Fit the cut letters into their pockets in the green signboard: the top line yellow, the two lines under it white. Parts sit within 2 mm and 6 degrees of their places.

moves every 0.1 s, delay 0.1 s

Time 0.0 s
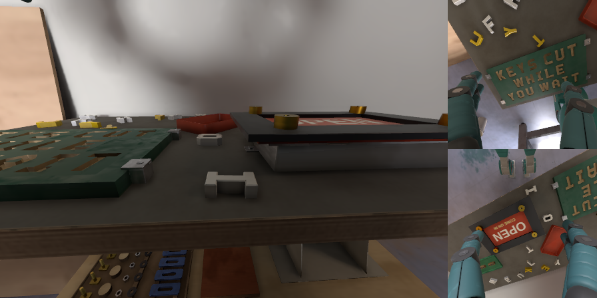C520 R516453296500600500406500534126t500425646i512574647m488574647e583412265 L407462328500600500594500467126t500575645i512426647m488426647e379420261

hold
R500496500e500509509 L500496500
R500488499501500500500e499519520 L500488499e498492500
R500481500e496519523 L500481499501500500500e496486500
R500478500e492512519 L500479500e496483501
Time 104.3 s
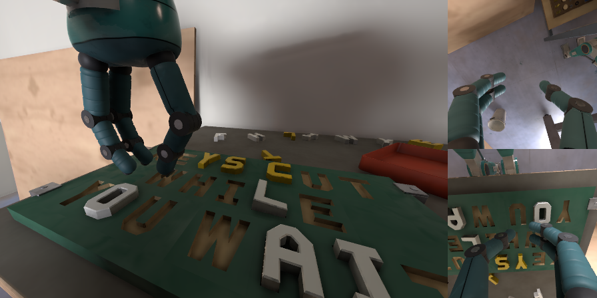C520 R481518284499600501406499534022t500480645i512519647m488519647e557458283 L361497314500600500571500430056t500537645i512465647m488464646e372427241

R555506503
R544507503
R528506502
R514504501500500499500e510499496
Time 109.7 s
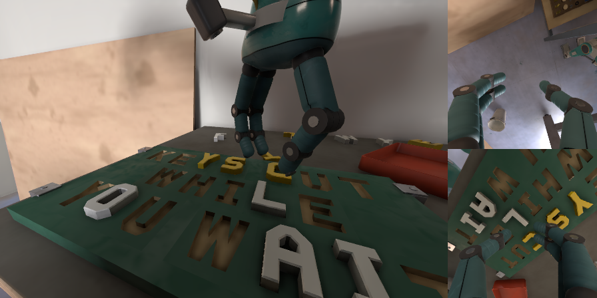C520 R511518290500600499464501593037t500473646i512526646m488526647e584457277 L361497314500600500571500430056t500537645i512465647m488464646e372427241

R507500526500540500500e502497499
R508501526500540500500e501495499
R508500527501541500500
R507500527501541500500
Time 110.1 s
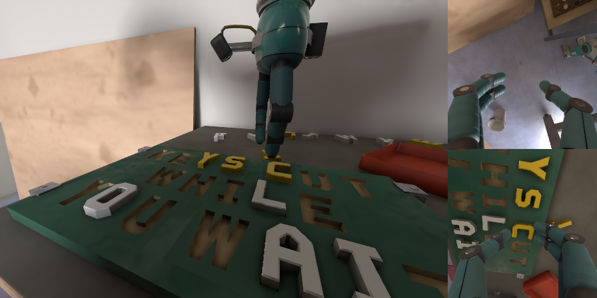C520 R514517302500600499523501597037t500472646i512526646m488527647e585456276 L361497314500600500571500430056t500537645i512465647m488464646e372427241

R507501526500541500500
R507501526500541500500
R507502527500540500500
R507504526500539500500e493499503
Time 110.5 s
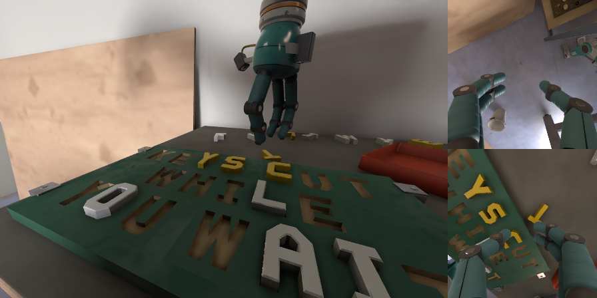C520 R517518313500600500575500566037t500472646i512526646m488527647e583456277 L361497314500600500571500430056t500537645i512465647m488464646e372427241

R506506523500535500500
R505507519500529500500
R503507512501519500500
R502506506501510500500
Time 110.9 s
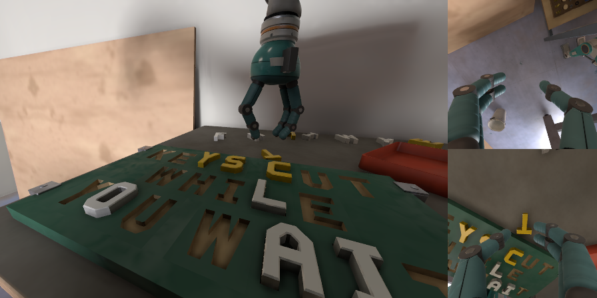C520 R519519322499600499596501527037t500472646i512526646m488527647e580457278 L361497314500600500571500430056t500537645i512465647m488464646e372427241

R501503502500504500500
hold
hold
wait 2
R500505500t500505500i500496500m500495500
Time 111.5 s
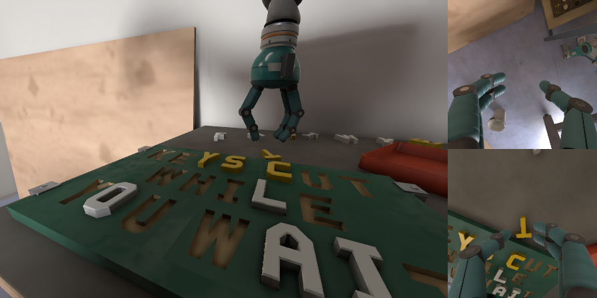C520 R520521324499600500598501518037t500472646i512526646m488527647e580458278 L361497314500600500571500430056t500537645i512465647m488464646e372427241

R500511501500500499500
R500515501t500505500i500496500m500495500
R500515502t500505500i500496500m500495500
R500514501t500505500i500496500m500495500
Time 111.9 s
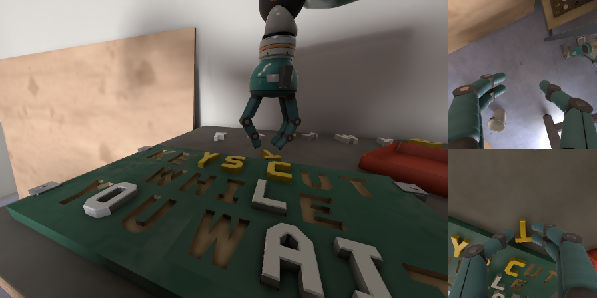C520 R520526324500600500598500518028t500477646i512523646m488522647e580460279 L361497314500600500571500430056t500537645i512465647m488464646e372427241

R500511500t500505500i500496500m500495500
R500507500t500505500i500496500m500495500
R500504500t500505500i500496500m500495500
Rt500505500i500496500m500495500
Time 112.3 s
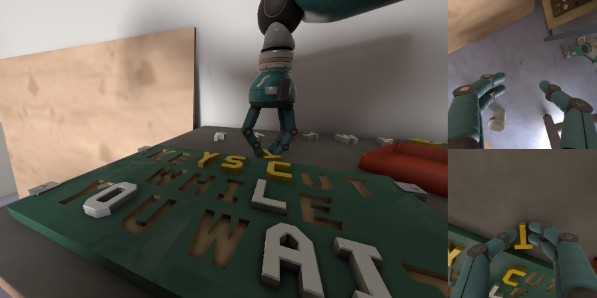C520 R520530324500600500598500518017t500483646i512518646m488516647e579463279 L361497314500600500571500430056t500537645i512465647m488464646e372427241

Rt500505500i500496500m500495500
Rt500505500i500496500m500495500
Rt500505500i500496500m500494500
Rt500501499i500501500m500499499
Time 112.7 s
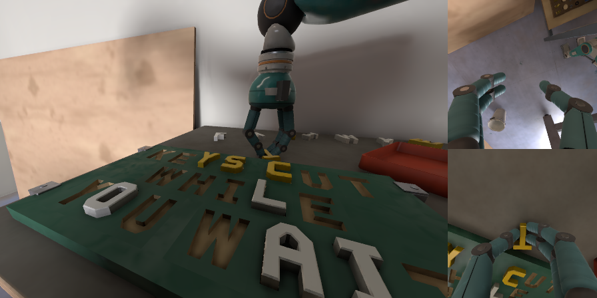C520 R520530324500600500598500518008t500488646i512514647m488512647e579463279 L361497314500600500571500430056t500537645i512465647m488464646e372427241

Rt500505498i500497499m500495498
R500498500t500510495i500493497m500492496
R500489500500499500500t500514493i500490496m500489495
R500478500500498500500t500513494e501486498
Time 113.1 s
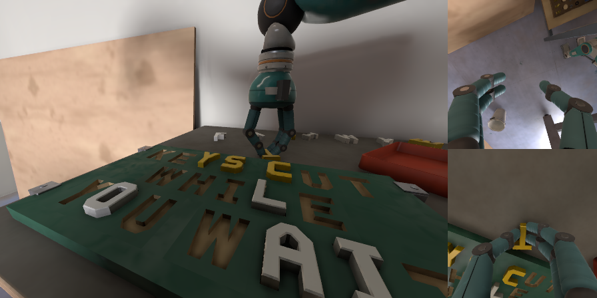C520 R520529324500600500598500518006t500489645i512514646m488511647e579463279 L361497314500600500571500430056t500537645i512465647m488464646e372427241

R502474497500492500500e503482497
R505476493500484500500m500489496
R508483488500474500500
R510489484500465500500
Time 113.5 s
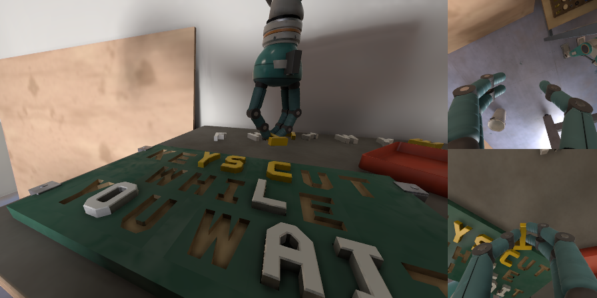C520 R521519322500600500594500535006t500490645i512513646m488511647e581457278 L361497314500600500571500430056t500537645i512465647m488464646e372427241

R511496481500460500500
R511499480500458500500
R512501480500458500500e519501490
R512500481500458500500e517498490
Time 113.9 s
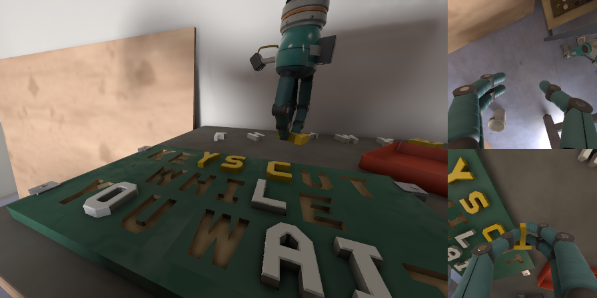C520 R526517314500600501558499581006t500490645i512513646m488511647e589456274 L361497314500600500571500430056t500537645i512465647m488464646e372427241

R512500480500458500500
R512501480499457500500
R512500480499457500500
R511500481500458500500
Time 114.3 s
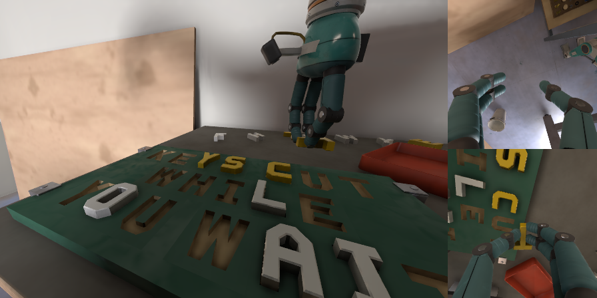C520 R531518305500600500498500600006t500490645i512513646m488511647e597457270 L361497314500600500571500430056t500537645i512465647m488464646e372427241

R512500481500458500500e514500489
R512500480500458500500e514498488
R512501480500457500500
R511502481499458500500
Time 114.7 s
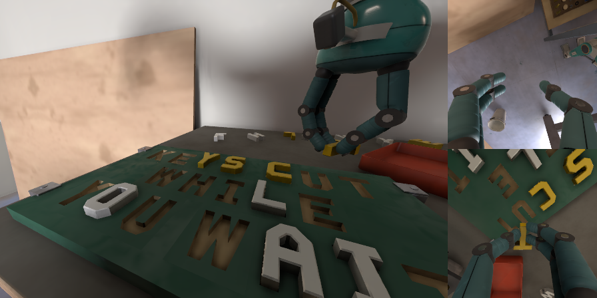C520 R536518298500600501446499584006t500490645i512513646m488511647e604457265 L361497314500600500571500430056t500537645i512465647m488464646e372427241

R510504483499463499500
R509506486500469499500
R506506491500479500500
R503504495500489500500
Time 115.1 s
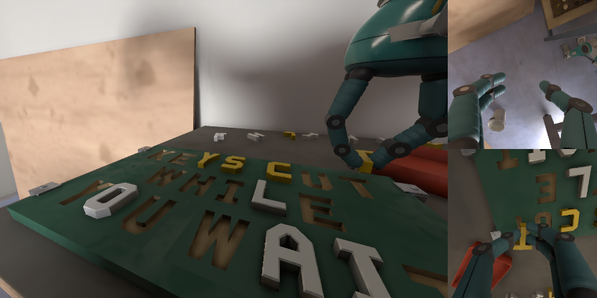C520 R541520290500600500408500540006t500490645i512513646m488511647e609459260 L361497314500600500571500430056t500537645i512465647m488464646e372427241

R501502498500496500500
hold
hold
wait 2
R500504499501497501500
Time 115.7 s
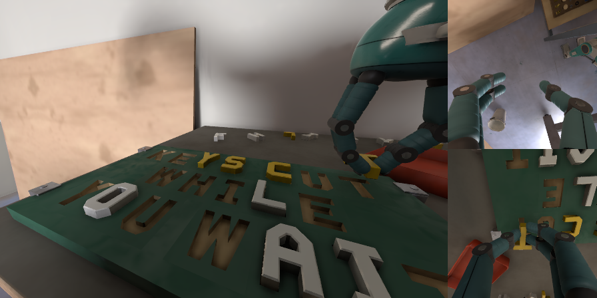C520 R541521289500600500406500534006t500490645i512513646m488511647e610460259 L361497314500600500571500430056t500537645i512465647m488464646e372427241

R501507499502494502500
R501509499502494502500
R500508499502495502500
R500508499
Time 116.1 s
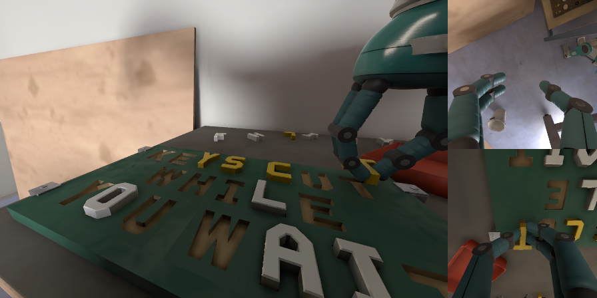C520 R541523289498600502404497528006t500490645i512513646m488511647e612462258 L361497314500600500571500430056t500537645i512465647m488464646e372427241

R501508500
R500507500
R500506500
R500504500
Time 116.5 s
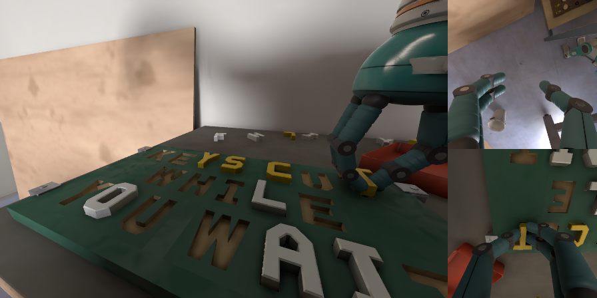C520 R541526289497600503403496525006t500490645i512513646m488511647e612464257 L361497314500600500571500430056t500537645i512465647m488464646e372427241

R500503500
hold
hold
Rt500511496i500490497m500488495
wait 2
R500500500
hold
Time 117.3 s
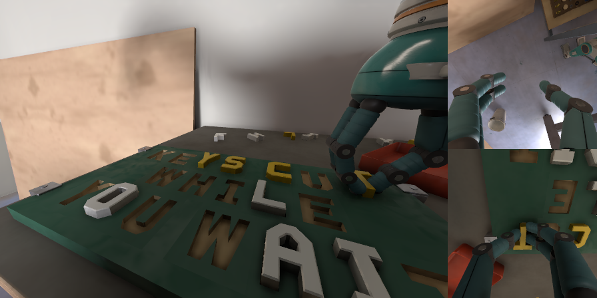C520 R541527289497600503403496525005t500490645i512513646m488511647e612465257 L361497314500600500571500430056t500537645i512465647m488464646e372427241

hold
hold
R500501500t500507497i500494498m500493497
R500502500t500501500i500499500m500499500
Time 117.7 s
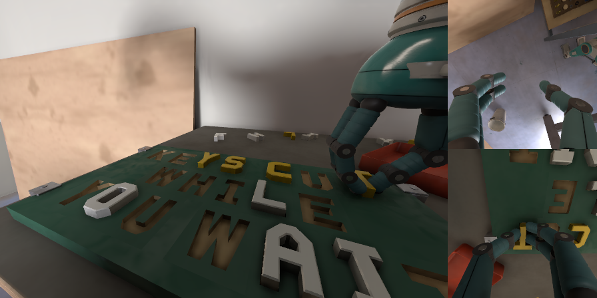C520 R541527289497600503403496525006t500490645i512513646m488511647e612465257 L361497314500600500571500430056t500537645i512465647m488464646e372427241

Rt500499500i500501500m500501500
Rt500497500i500502500m500502500
Rt500496500i500503499m500503499
Rt500493500i500505499m500505499
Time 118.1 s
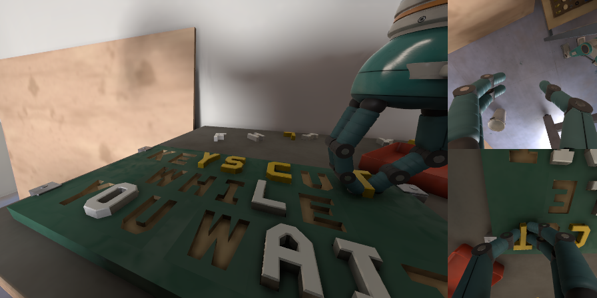C520 R541527289497600503403496526009t500489645i512515647m488513647e612465257 L361497314500600500571500430056t500537645i512465647m488464646e372427241

Rt500492501i500504500
Rt500491501i500501500m500502500
Ri500498500
R501499499t500493501i500498500
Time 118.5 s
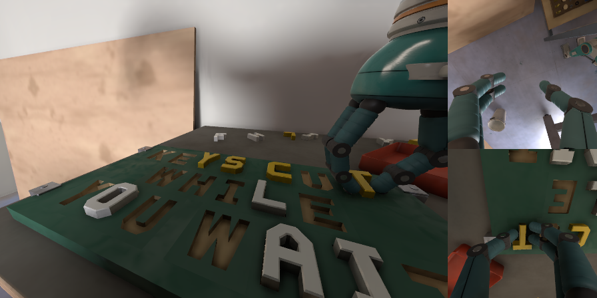C520 R541527289497600503403496525018t500483644i512519646m488517646e612465257 L361497314500600500571500430056t500537645i512465647m488464646e372427241

R501496499
R500493500t500497501
R499492501t500502500
R500493501t500504500
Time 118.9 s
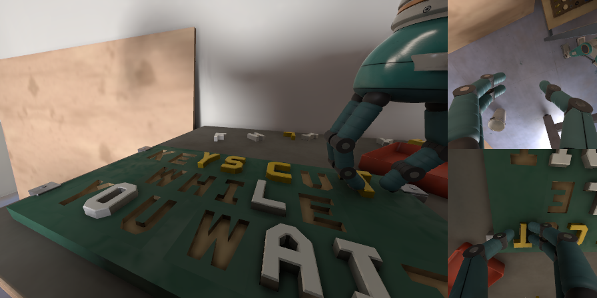C520 R541525289497600503403496525022t500478646i512517646m488517646e612464257 L361497314500600500571500430056t500537645i512465647m488464646e372427241

R500494500
hold
hold
hold
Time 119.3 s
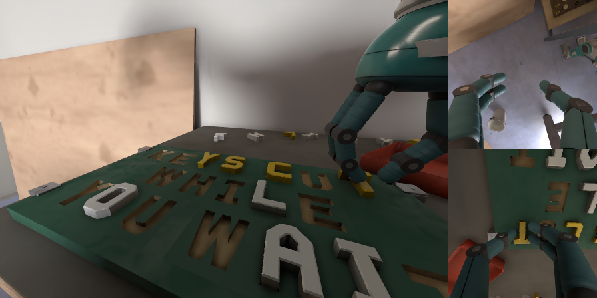C520 R541523289496600503403496525018t500482645i512517646m488517646e612463257 L361497314500600500571500430056t500537645i512465647m488464646e372427241

R504499499499503499500t500501500m500499500
R508497499498505498500t500505498i500496499m500496499
R508498499498505498500t500502500i500499500m500498500
R506501500498505498500t500506498i500495499m500495499
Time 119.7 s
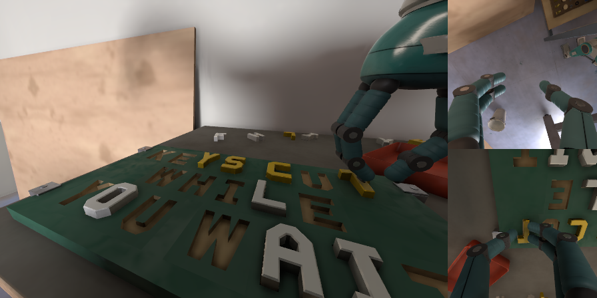C520 R543522288498600502405498530014t500484645i512516646m488515646e613462256 L361497314500600500571500430056t500537645i512465647m488464646e372427241

R503505500t500500501i500500501m500499500
R501507500t500498501m500501501
R500510499m500502501
R499511499
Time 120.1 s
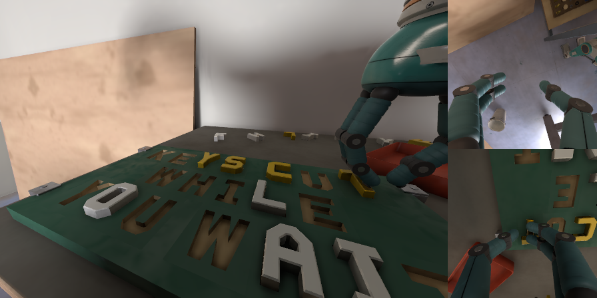C520 R545524288500600500406500533013t500485645i512515647m488514646e613463256 L361497314500600500571500430056t500537645i512465647m488464646e372427241

R500511499m500502500
R501511499m500504501
R502506499i500504502m500506502
R502501499i500505503m500507503
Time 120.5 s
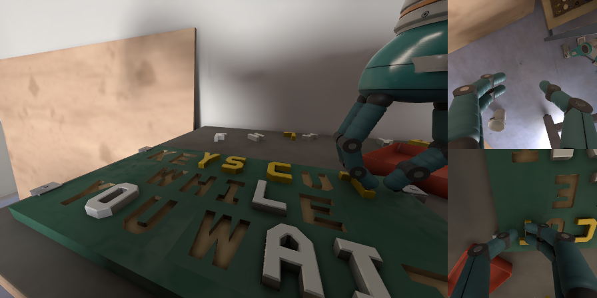C520 R544520286499600501406499533011t500484645i512512644m488511644e613458254 L361491312500600500571500430056t500537645i512465647m488464646e373421239

R502500499i500506503m500507503
Ri500505503m500506503
hold
hold
R499482500t500496500i500509502m500509502
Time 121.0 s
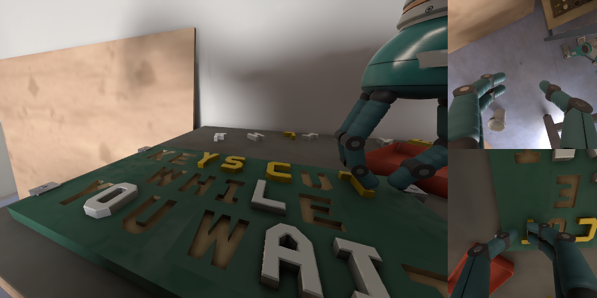C520 R545525288500600500406500533015t500484645i512515647m488515647e613463256 L361497314500600500571500430056t500537645i512465647m488464646e372427241

R499463500t500494500i500512501m500512501
R500461500i500506499m500505499
R500472499i500501499m500500499e498481498
R500485500i500498499e498487499
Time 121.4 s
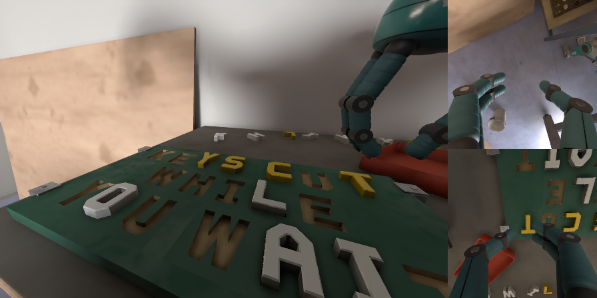C520 R544515288500600500406500533027t500479646i512523648m488524648e613457256 L361497314500600500571500430056t500537645i512465647m488464646e372427241

Rm500498499e499496500
hold
hold
B500500501
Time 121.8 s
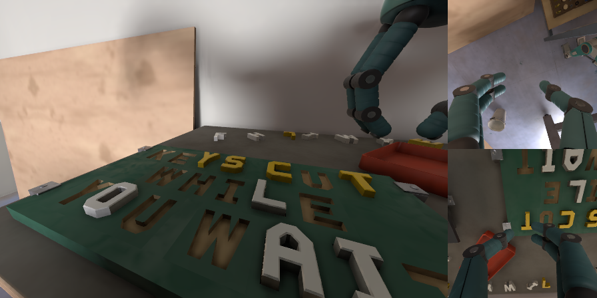C520 R544509288500600500406500533028t500478646i512523647m488522647e612454255 L361497314500600500571500430056t500537645i512465647m488464646e372427241

B500496508
B501489522
B501482537
B502475550
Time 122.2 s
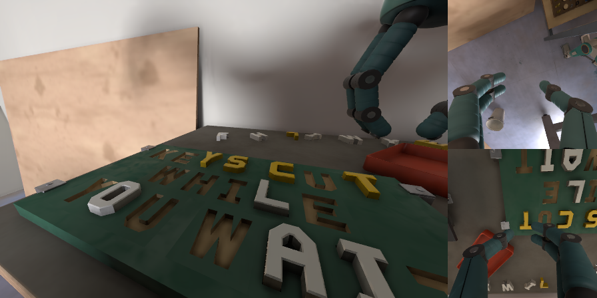C520 R544509288500600500406500533028t500478646i512522647m488522646e613454257 L361497314500600500571500430056t500537645i512465647m488464646e373427240

B503471560
B503468566
B503468567
B503469564
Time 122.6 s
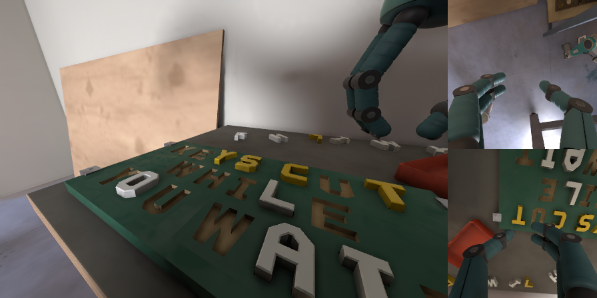C521 R546508290500600500406500534028t500478646i512522647m488522646e614453260 L363495318500600500570500429056t500537645i512465647m488464646e374426242

B503472558
B502477548
B501483535
B501491520
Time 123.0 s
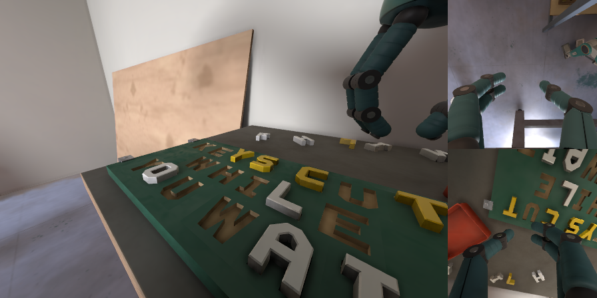C520 R545508290500600500405500532028t500478646i512522647m488522646e613453258 L361495314500600500572500430056t500537645i512465647m488464646e374426241

hold
hold
hold
hold
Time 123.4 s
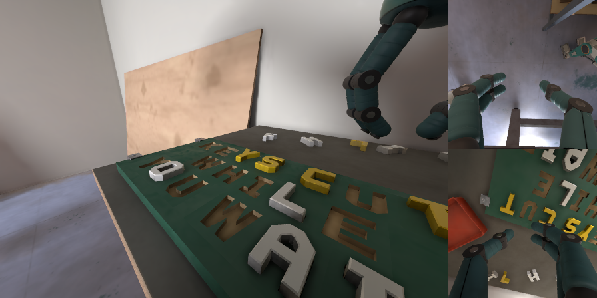C520 R546507288500600500407500536028t500478646i512522647m488522646e613452253 L363495319500600500569500428056t500537645i512465647m488464646e373425246

hold
hold
R500500500
hold
hold
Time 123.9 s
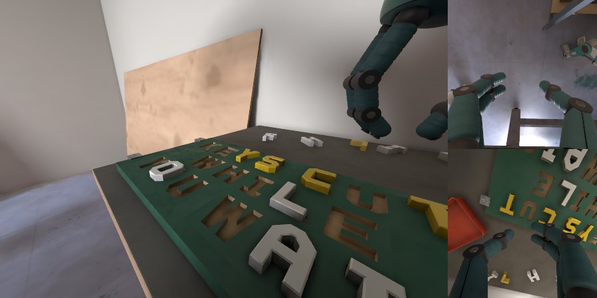C520 R546507288500600500407500536028t500478646i512522647m488522646e614452253 L363495319500600500569500428056t500537645i512465647m488464646e373425246

R503500501500498500500t500492500i500507500m500508500
R509501504500496500500t500484500i500515500m500516500
R521502509500490500500t500478500i500521500m500522500
R534503513500482500500
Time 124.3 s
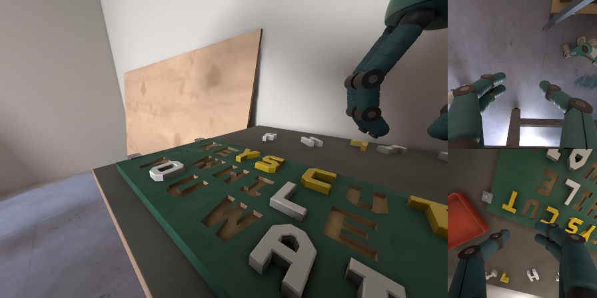C520 R549507289500600500405500531047t500468646i512531647m488531647e615452252 L364495319500600500569500428056t500537645i512465647m488464646e373425246

R547504518500476500500
R555505522500472500500
R559505523500470499500m500501500
R559505524500469499500
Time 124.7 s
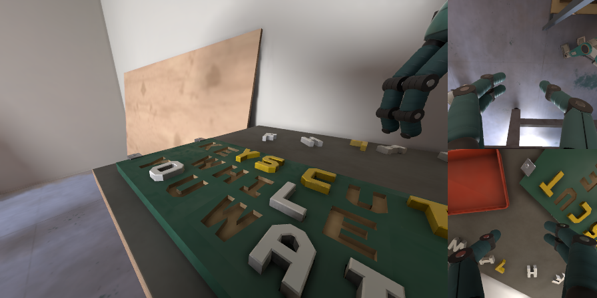C520 R570509297499600500400499495072t500455646i512544647m488544646e621455243 L364495319500600500569500428056t500537645i512465647m488464646e373425246

R559505524500468499500e507503488
R559506523500468500500e505502491
R558508523500469500500e502504497
R557511523501470499500e500507502
